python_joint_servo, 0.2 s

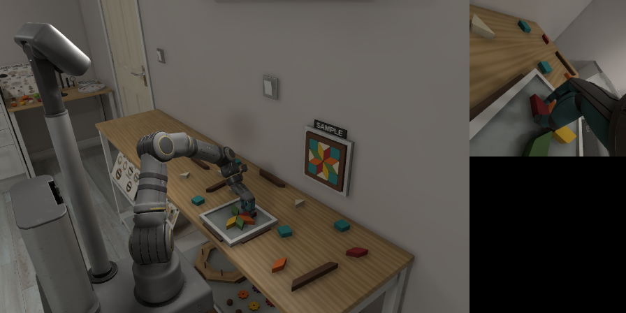R joints -61 37 -40 96 -14 72 119, 447 97 30, 0 -5 -100, 0 -100 5, 14, tips 13 19 105, 12 55 106, 6 36 55. Torso joints 439. Base. Camera -151 -742 764, 49 75 -44, 82 -57 -5
arm.servo_j([-1.061, 0.643, -0.705, 1.679, -0.244, 1.258, 2.086])
arm.gripper.move(0.014)
arm.move_thumb(0.013, 0.019, 0.105)
arm.move_index(0.012, 0.055, 0.106)
arm.move_middle(0.006, 0.036, 0.055)
torso.move(0.439)
base.move(0.000, 0.000, 0.000)

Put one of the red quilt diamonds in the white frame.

arm.servo_j([-1.061, 0.644, -0.705, 1.680, -0.244, 1.256, 2.085])
arm.gripper.move(0.000)
arm.move_thumb(0.013, 0.020, 0.105)
arm.move_index(0.012, 0.054, 0.106)
